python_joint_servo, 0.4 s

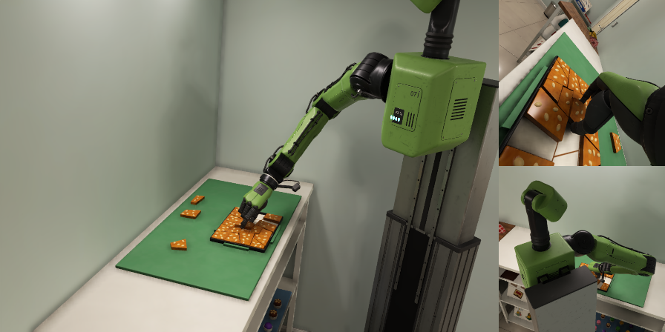R joints -46 55 104 -6 25, 303 -390 885, 28 -20 -94, 87 46 17, 32, tips 15 12 124, 15 73 126, 6 44 67, -10 41 60. Torso joints 855. Base. Camera 1133 726 1618, -55 -75 -36, -82 57 7
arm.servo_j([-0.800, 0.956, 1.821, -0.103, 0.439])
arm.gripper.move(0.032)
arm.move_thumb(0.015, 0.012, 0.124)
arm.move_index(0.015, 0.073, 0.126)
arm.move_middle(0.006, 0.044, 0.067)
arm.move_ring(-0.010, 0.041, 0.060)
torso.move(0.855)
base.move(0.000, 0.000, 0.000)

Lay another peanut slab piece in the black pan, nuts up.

arm.servo_j([-0.799, 0.955, 1.816, -0.096, 0.440])
arm.gripper.move(0.034)
arm.move_thumb(0.015, 0.009, 0.124)
arm.move_index(0.016, 0.075, 0.125)
arm.move_middle(0.006, 0.043, 0.068)
arm.move_ring(-0.010, 0.041, 0.061)
